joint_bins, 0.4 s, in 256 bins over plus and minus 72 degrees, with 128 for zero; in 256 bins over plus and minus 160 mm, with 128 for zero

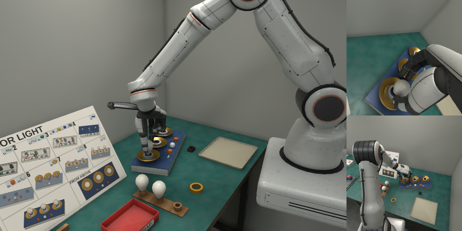R joints -11 31 107 -68 56 104, 636 -22 102, 0 0 -100, 36 -93 0, 52, tips 21 30 177, 34 103 178, 9 103 178, -14 57 93, -30 56 85. Torso joints 576. Base. Camera 151 775 594, 39 -84 -37, -91 -41 -1

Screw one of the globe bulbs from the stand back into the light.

140 116 149 97 74 125 79 128 130 128 128 122 128 128 122 128 128 128 128 128 128 128 128 128 128 128
